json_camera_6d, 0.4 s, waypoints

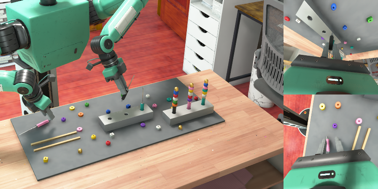R -371 80 1641, 23 60 77, 77 37 -52, 30. L -70 -18 1677, 40 84 37, 32 -51 80, 14. Camera 1035, 4 -84 -54
{"right": {"position": [-0.371, 0.080, 1.641], "rotation": [0.593, -0.712, 0.376, 0.771, 0.369, -0.519], "gripper": 0.030}, "left": {"position": [-0.070, -0.018, 1.677], "rotation": [-0.862, 0.200, 0.465, 0.315, -0.507, 0.802], "gripper": 0.014}}

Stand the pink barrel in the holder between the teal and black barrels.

{"right": {"position": [-0.408, 0.087, 1.630], "rotation": [0.607, -0.758, 0.237, 0.723, 0.404, -0.561], "gripper": 0.030}, "left": {"position": [-0.118, 0.023, 1.635], "rotation": [-0.662, 0.366, 0.654, 0.486, -0.456, 0.746], "gripper": 0.011}}
